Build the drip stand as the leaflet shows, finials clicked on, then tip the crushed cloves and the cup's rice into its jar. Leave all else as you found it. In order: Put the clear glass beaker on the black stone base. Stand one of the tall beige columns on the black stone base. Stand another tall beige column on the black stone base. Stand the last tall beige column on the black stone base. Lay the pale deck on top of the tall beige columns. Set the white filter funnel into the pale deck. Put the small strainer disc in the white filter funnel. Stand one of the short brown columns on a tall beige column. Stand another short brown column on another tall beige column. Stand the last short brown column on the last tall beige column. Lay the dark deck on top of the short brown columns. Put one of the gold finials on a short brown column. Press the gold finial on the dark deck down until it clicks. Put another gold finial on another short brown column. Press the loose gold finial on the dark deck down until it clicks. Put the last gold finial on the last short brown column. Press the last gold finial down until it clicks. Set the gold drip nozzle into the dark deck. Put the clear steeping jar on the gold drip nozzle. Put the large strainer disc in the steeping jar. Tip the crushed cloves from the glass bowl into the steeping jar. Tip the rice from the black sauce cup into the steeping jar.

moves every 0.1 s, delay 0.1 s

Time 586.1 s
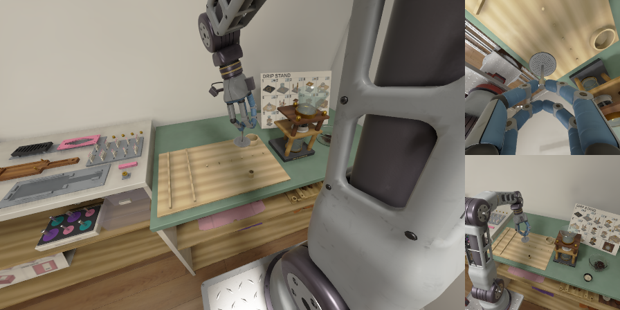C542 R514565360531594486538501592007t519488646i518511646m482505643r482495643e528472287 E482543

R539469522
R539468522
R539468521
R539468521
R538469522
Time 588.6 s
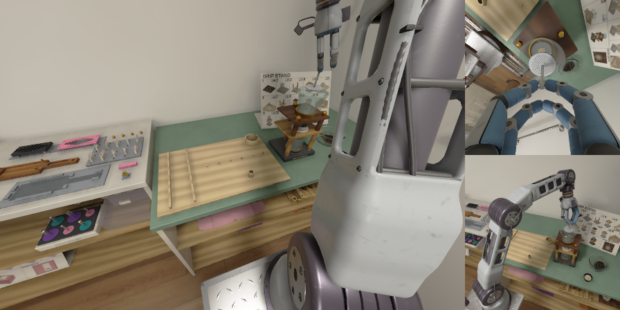C542 R578533396530594486537502593007t519488646i518511646m482505643r482495643e547480311 E482543

R500512500499500500500
R500513500
R500519500
R500523500
R500527500
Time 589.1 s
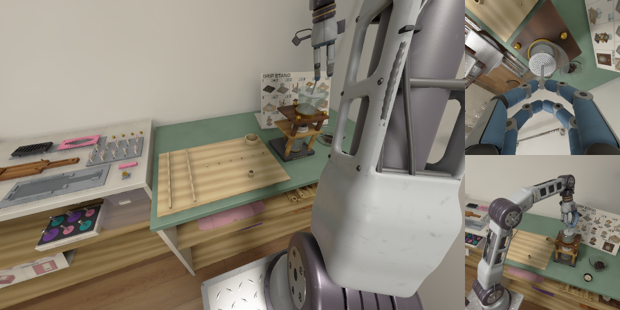C542 R578541396530594485537502593007t519488646i518511646m482505643r482495643e547481312 E482543

R500526500
R500523500
R500519500
R500514500t500516492i500479490
R500510500
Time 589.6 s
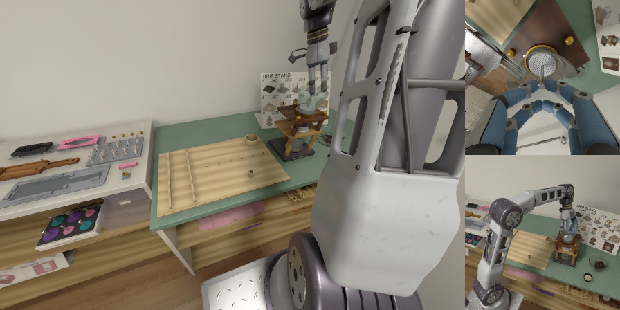C542 R578553396531594485538502593007t519488646i518511646m482505643r482495643e547481312 E482543

R500505500
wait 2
Rt500512495i500483493m500488494r500513494
R500499500t500504498i500494498m500496498r500504498
Rt500499500i500501500m500501500r500499500
hold
Rt500499500
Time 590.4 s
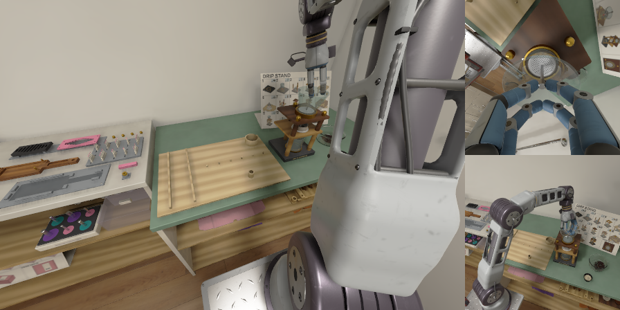C542 R578554396530594485538502593009t519487646i518512646m482506644r482494644e547481313 E482543

Ri500500499m500501500r500499500
Rt500497500i500502500m500502500r500498500
Rt500494500i500507500m500508501r500492501
R500497500t500493500m500510502r500490502
R500492500t500496500m500510502r500490502
R500484500m500507502
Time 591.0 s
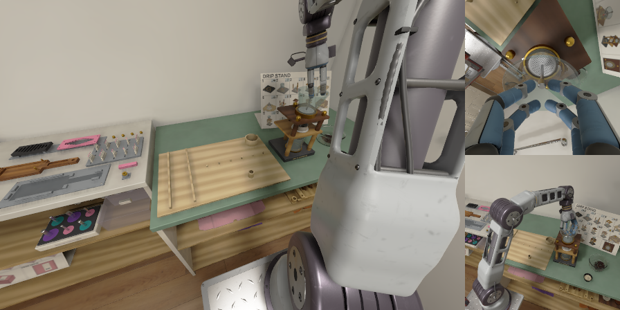C542 R578554396530594485538502593021t519481646i518518646m482513645r482487645e547481312 E482543

R500477500r500496501
R500477500t500500501
R500482500
R500490499m500501500
hold
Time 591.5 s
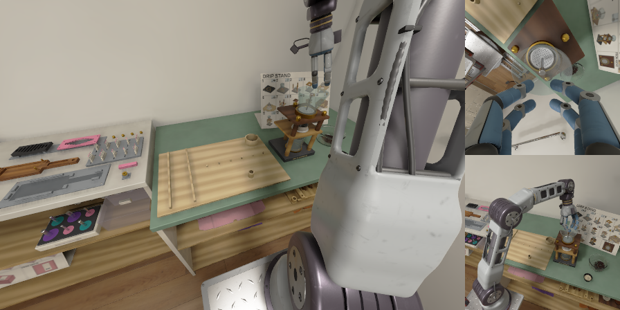C542 R578544396530594485538502593025t519479647i518520646m482519646r482480646e547481312 E482543

hold
R501499501
R501494501501500502500t500497499i500504500m500504500r500496500
R505491502502500504500t500493499i500507500m500507500r500492500
R517495506503500507500t500490500i500510500m500510500r500489500
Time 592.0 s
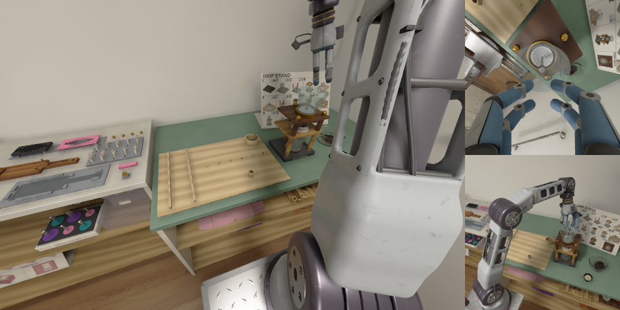C542 R578542396529594486537502593026t519479647i518521646m482521646r482480646e547480311 E482543

R531504513504500510500t500489500i500512500m500512500r500488500
R542510518505500513500t500489500i500512500m500512500r500488500
R547514520506500514500t500488500i500512500m500512500r500488500
R549516520506500514500t500488500i500512500m500512500r500488500
R548516520506500513500t500488500i500512500m500512500r500488500
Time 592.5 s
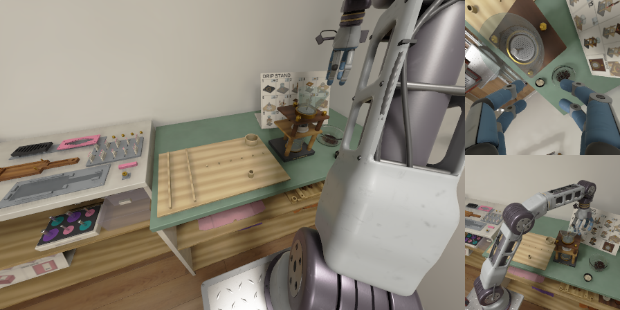C542 R596545404508600494537502593061t519461646i518538646m482538647r482462646e558486318 E482543

R548518520506500514500t500489500i500512500m500512500r500488500
R547520520507500514500t500489500i500512500m500512500r500488500
R544526518507500515500t500489500i500512500m500512500r500488500
R539532516507501516500t500489500i500512500m500512500r500488500
R533541513507501517500t499489500i500512500m500512500r500488500
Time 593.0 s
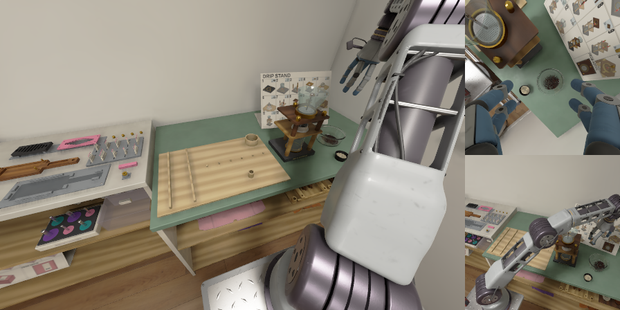C542 R620556415482598506537502593096t519444647i518556647m482555647r482444647e580504330 E482543

R525546510508500517500t499488500i500512500m500512500r500488500
R516550506507500516500t500489500i500512500m500512500r500488500
R509552503507500515500t500489498i500512498m500512498r500488498
R505553501506500514500t500488496i500511496m500511496r500489496
R502550500506501513500t500489495i500510495m500510495r500490495
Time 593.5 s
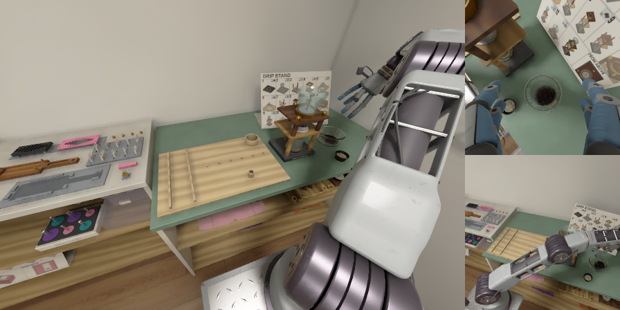C542 R629581419454587517536501593126t518426646i518574646m482574646r482426646e598523335 E482543

R501544500505501511500t500493496
R501535500504500509500r500496498
R501528500503500506500
R500521499502500504500
R500513500t500500501
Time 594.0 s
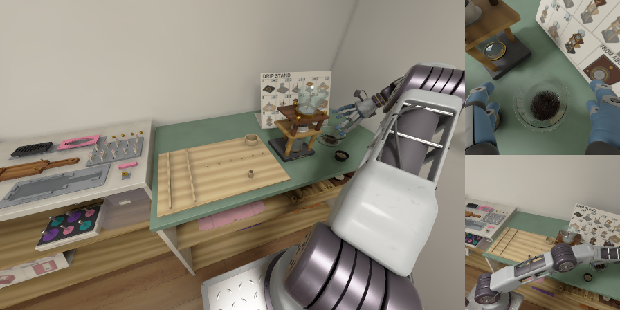C542 R629600420440577524537500593126t518417641i518582642m482582642r482418642e605533335 E482543

R500510500
R500504500
R500503500
R500501500
hold
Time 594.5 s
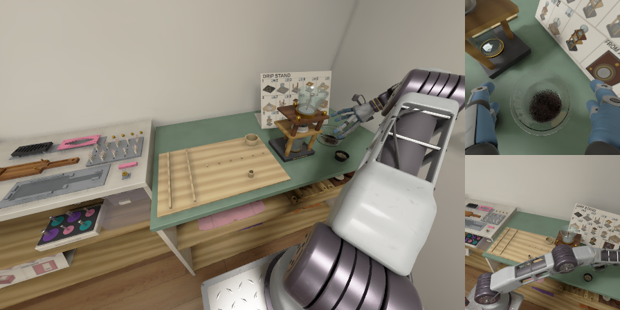C542 R629604420439576524537500593126t518417642i518582642m482582642r482417642e606536335 E482543

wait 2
R500504499
R500510499
R500518498
R500524498
R500524499
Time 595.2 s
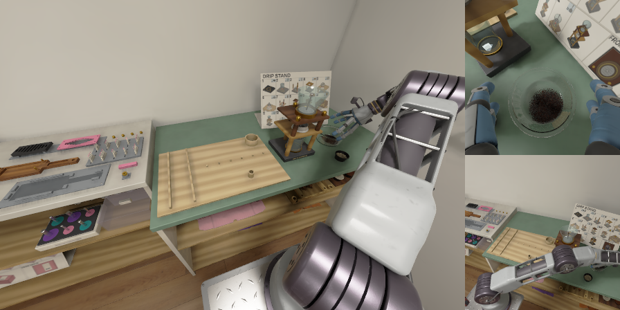C542 R629608419440576524537500593126t518417642i518582642m482582642r482417642e606536336 E482543

R500519500
R500511500
R500505500
R500502500
hold
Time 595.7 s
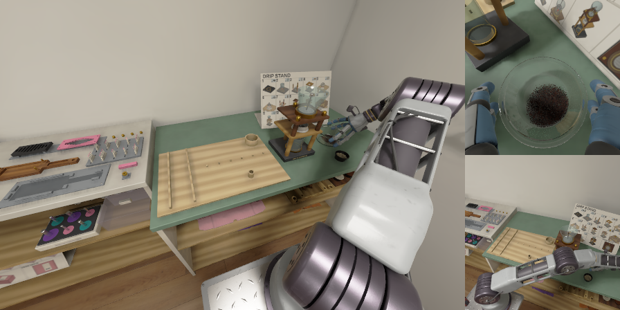C542 R629616419439576524537500593126t518417642i518582642m482582642r482417642e607540336 E482543

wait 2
Rt500505502i500497502m500496502r500504502
R500501500t500509504i500493504m500493504r500507504
Rt500511505i500490505m500490505r500510505
Rt500509503i500488504m500489504r500511504
Rt500507501i500489502m500489502r500511502
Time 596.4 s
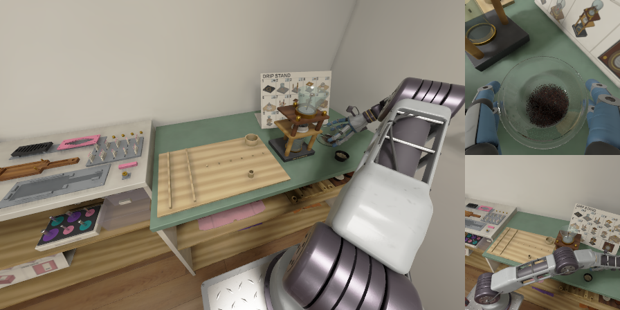C542 R629617419440576524537500593126t518426646i518575645m482575646r482425645e607540336 E482543

Ri500498501m500493501r500507501
Rt500491497m500496500r500504500
Rm500496500r500504500
hold
Rt500513504i500487503m500490502r500511502
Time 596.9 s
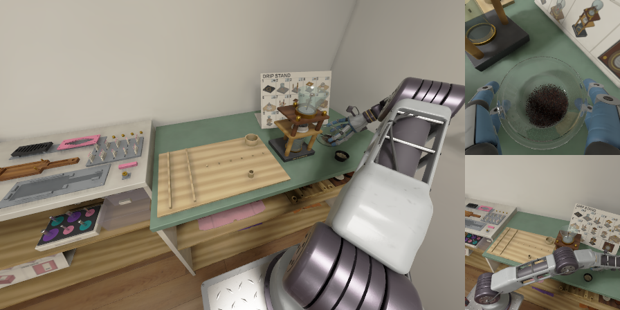C542 R629617419440576524537500593126t518423645i518573646m482566647r482434647e607540336 E482543

Rt500533507i500461505m500464502r500537502
Rt500548505i500436499m500440495r500561495
R500499500t500549502i500430495m500433490r500568491
R500497500m500433490
R500493500r500567490
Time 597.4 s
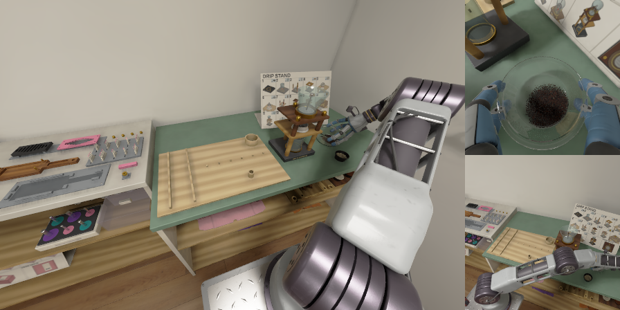C542 R629617419440576524537500593121t519431647i518568647m482563647r482436647e607540336 E482543

R500487500
R500482500
R500476500
R500471500
R500467499
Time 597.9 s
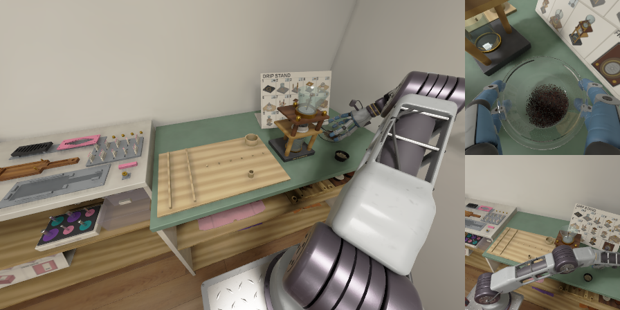C542 R629608419440576524537500593121t519431647i518568647m482563647r482437647e606537336 E482543

R498466498
R497465497500499500500
R495466495
R494466494499499499500
R493466493499499499500
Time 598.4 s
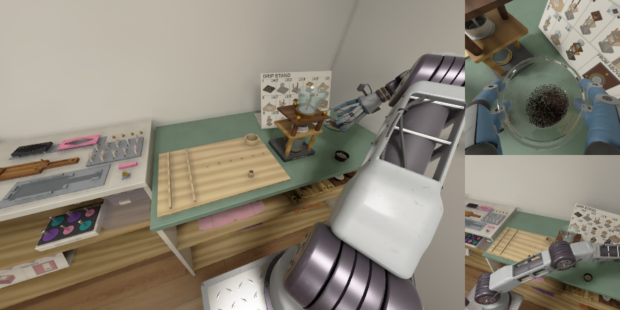C542 R627591417440576523536500593121t519431647i518568647m482563647r482437647e604528333 E482543

R492467493500498498500
R490467491500498498500
R488468490499498498500
R488469489499498499500
R488470488499498498500
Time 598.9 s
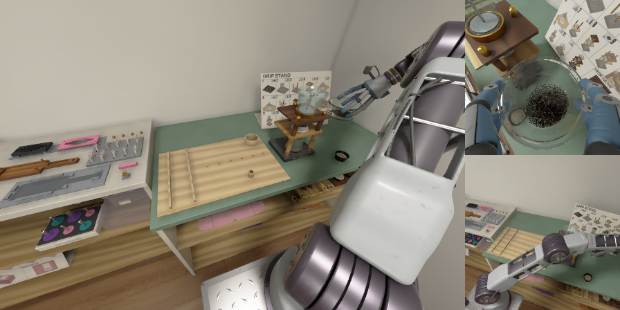C542 R622574412442579520533500594121t519431647i518568647m482563647r482437647e598516329 E482543

R487470487499497498500
R485471486499497498500
R485472486499497498500
R485472486499497497500
R485472486499497497500
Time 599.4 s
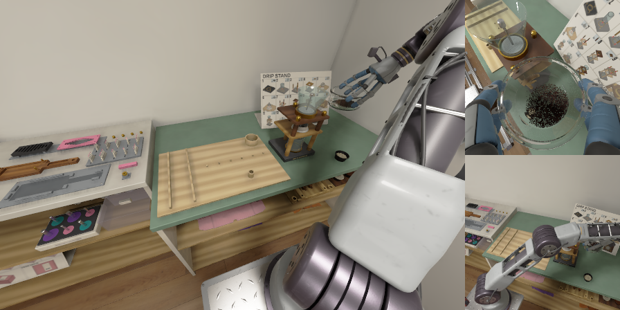C542 R615559405444581517529500596121t519431647i518568647m482563647r482437647e591503322 E482543

R484472485499497498500
R484472485499498498500
R485472486499498497500t499546501i501430494m501432489r501566490
R485472486500497497500
R486474487499497498500
